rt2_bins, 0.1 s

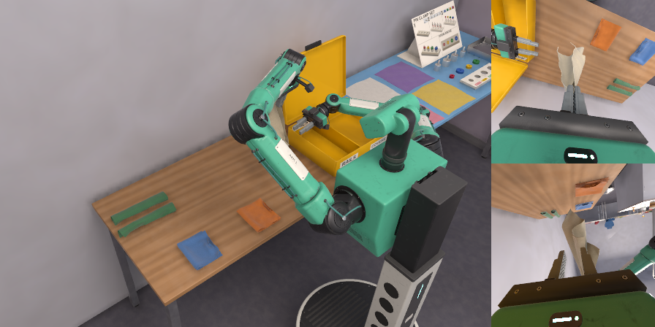R 595 -111 240, 0 97 -22, -100 0 1, 30. L 545 55 480, 26 3 -97, -14 99 -1, 2. Base. Camera -554 1061 1519, 59 -45 -67, -62 -79 -1

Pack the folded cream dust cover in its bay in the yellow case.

0 129 130 128 128 128 128 186 128 127 128 127 129 141 254 128 128 128
